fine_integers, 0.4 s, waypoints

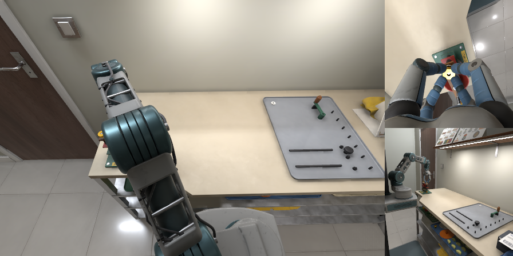R 460 370 166, 0 0 -100, -38 93 0, 21, tips 0 -20 156, 20 0 156, 0 20 157, -20 0 156. Base. Head -3 52. Camera 16 160 734, 62 -3 -78, -5 -100 0
45957,36984,16605,-6047,30825,38,2119,0,-2042,15585,2006,0,15597,0,1977,15652,-2006,0,15614,0,0,0,-501,8994

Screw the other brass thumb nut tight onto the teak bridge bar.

46001,36903,16688,7940,30374,12,653,0,-1431,15304,806,0,14992,0,692,14956,-817,0,15031,4,4,1,-486,8997
